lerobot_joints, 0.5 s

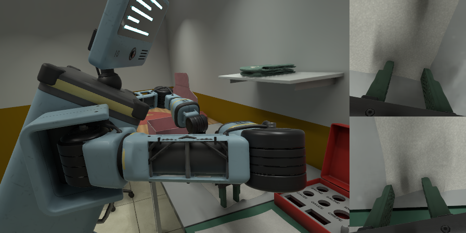R joints 121 33 -106 113 85 -75 -20, 446 -121 13, -1 1 -100, 98 18 0, 42. L joints 122 29 -106 113 84 -76 1, 435 101 13, 0 1 -100, -99 -11 0, 42. Torso joints 355. Base. Camera 134 -691 466, 25 94 -24, 95 -28 -10
{"right_j1.pos": 121.3, "right_j2.pos": 33.4, "right_j3.pos": -105.8, "right_j4.pos": 112.8, "right_j5.pos": 84.9, "right_j6.pos": -74.8, "right_j7.pos": -20.4, "right_grip.pos": 38, "left_j1.pos": 121.6, "left_j2.pos": 29.5, "left_j3.pos": -106.2, "left_j4.pos": 113.4, "left_j5.pos": 84.2, "left_j6.pos": -75.9, "left_j7.pos": 0.7, "left_grip.pos": 38, "t1.pos": 355.1, "forward.pos": 0.0, "left.pos": 0.0, "turn_left.pos": 0.0}

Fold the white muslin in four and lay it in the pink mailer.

{"right_j1.pos": 121.0, "right_j2.pos": 33.3, "right_j3.pos": -105.9, "right_j4.pos": 112.3, "right_j5.pos": 85.0, "right_j6.pos": -74.7, "right_j7.pos": -20.8, "right_grip.pos": 35, "left_j1.pos": 121.4, "left_j2.pos": 29.5, "left_j3.pos": -106.3, "left_j4.pos": 113.3, "left_j5.pos": 84.0, "left_j6.pos": -75.7, "left_j7.pos": 0.6, "left_grip.pos": 32, "t1.pos": 354.8, "forward.pos": 0.0, "left.pos": -0.1, "turn_left.pos": 0.0}
